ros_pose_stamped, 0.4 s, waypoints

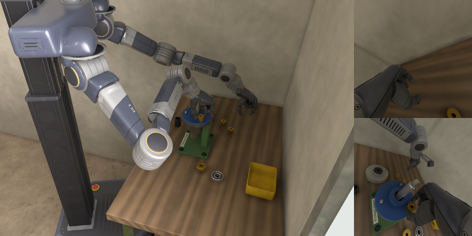R 462 -81 187, -1 1 -100, 94 35 -1, 14, tips 15 26 124, 15 68 125, 6 43 71, -10 41 61, -22 40 57. L 719 73 78, 0 0 -100, -100 0 0, 21, tips 15 -21 124, 15 -73 126, 6 -43 74, -10 -40 66, -21 -39 59. Base. Camera 248 -970 821, 11 81 -58, 99 -12 2
right_pose: {position: {x: 0.4625, y: -0.0808, z: 0.1873}, orientation: {x: -0.572, y: -0.820, z: 0.000, w: 0.005}}
right_gripper: {position: 0.0144}
right_thumb: {thumb_x: 0.0152, thumb_y: 0.0260, thumb_z: 0.1241}
right_index: {index_x: 0.0152, index_y: 0.0676, index_z: 0.1250}
right_middle: {middle_x: 0.0064, middle_y: 0.0432, middle_z: 0.0715}
right_ring: {ring_x: -0.0097, ring_y: 0.0410, ring_z: 0.0613}
right_little: {little_x: -0.0219, little_y: 0.0402, little_z: 0.0566}
left_pose: {position: {x: 0.7191, y: 0.0728, z: 0.0782}, orientation: {x: -0.708, y: 0.707, z: -0.001, w: 0.001}}
left_gripper: {position: 0.0213}
left_thumb: {thumb_x: 0.0148, thumb_y: -0.0215, thumb_z: 0.1241}
left_index: {index_x: 0.0152, index_y: -0.0726, index_z: 0.1257}
left_middle: {middle_x: 0.0063, middle_y: -0.0430, middle_z: 0.0737}
left_ring: {ring_x: -0.0102, ring_y: -0.0400, ring_z: 0.0663}
left_little: {little_x: -0.0211, little_y: -0.0392, little_z: 0.0591}
base: {forward: 0.0000, left: 0.0000, turn_left: 0.000}

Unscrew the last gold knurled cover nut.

right_pose: {position: {x: 0.4528, y: -0.0923, z: 0.1872}, orientation: {x: -0.665, y: -0.747, z: -0.001, w: 0.001}}
right_thumb: {thumb_x: 0.0150, thumb_y: 0.0262, thumb_z: 0.1242}
right_index: {index_x: 0.0151, index_y: 0.0672, index_z: 0.1249}
right_middle: {middle_x: 0.0064, middle_y: 0.0433, middle_z: 0.0744}
right_ring: {ring_x: -0.0098, ring_y: 0.0395, ring_z: 0.0649}
right_little: {little_x: -0.0217, little_y: 0.0398, little_z: 0.0590}
left_pose: {position: {x: 0.7194, y: 0.0731, z: 0.0777}, orientation: {x: -0.708, y: 0.707, z: -0.001, w: 0.000}}
left_gripper: {position: 0.0215}
left_thumb: {thumb_x: 0.0149, thumb_y: -0.0207, thumb_z: 0.1241}
left_index: {index_x: 0.0151, index_y: -0.0725, index_z: 0.1257}
left_middle: {middle_x: 0.0066, middle_y: -0.0435, middle_z: 0.0741}
left_ring: {ring_x: -0.0103, ring_y: -0.0399, ring_z: 0.0663}
left_little: {little_x: -0.0207, little_y: -0.0392, little_z: 0.0592}
base: {forward: 0.0000, left: 0.0001, turn_left: 0.000}
